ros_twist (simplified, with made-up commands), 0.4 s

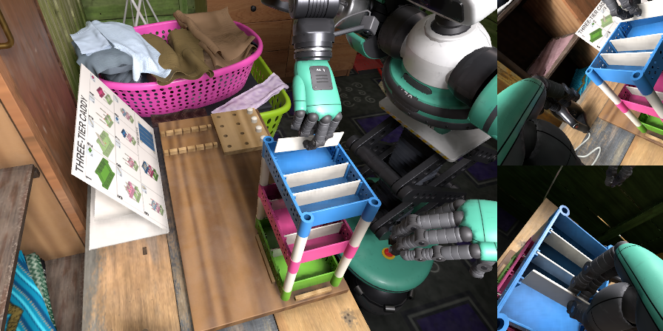R 540 99 354, 6 -9 -99, 24 97 -7, 0, tips 15 39 124, 24 52 125, 6 53 125, -10 43 56, -22 42 51. L 519 364 360, 17 -18 -97, -67 70 -25, 96, tips 15 12 123, 21 -106 124, 4 -106 125, -12 -107 122, -28 -104 102. Base. Camera 863 449 752, -34 -61 -72, -89 45 4

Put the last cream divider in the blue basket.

right_twist: {linear: {x: -0.002, y: 0.006, z: -0.022}, angular: {x: 0.01, y: 0.05, z: 0.04}}
right_gripper: {position: 0.000}
right_thumb: {thumb_x: 0.000, thumb_y: 0.000, thumb_z: 0.000}
right_index: {index_x: 0.000, index_y: 0.000, index_z: 0.000}
right_middle: {middle_x: 0.000, middle_y: 0.000, middle_z: 0.000}
right_ring: {ring_x: 0.000, ring_y: 0.000, ring_z: 0.000}
right_little: {little_x: 0.000, little_y: 0.000, little_z: 0.000}
left_twist: {linear: {x: 0.000, y: 0.000, z: 0.000}, angular: {x: 0.00, y: 0.00, z: 0.00}}
left_gripper: {position: 0.096}
left_thumb: {thumb_x: 0.000, thumb_y: 0.000, thumb_z: 0.000}
left_index: {index_x: 0.000, index_y: 0.000, index_z: 0.000}
left_middle: {middle_x: 0.000, middle_y: 0.000, middle_z: 0.000}
left_ring: {ring_x: 0.000, ring_y: 0.000, ring_z: 0.000}
left_little: {little_x: 0.000, little_y: 0.000, little_z: 0.000}
cmd_vel: {linear: {x: 0.000, y: 0.000}, angular: {z: 0.000}}
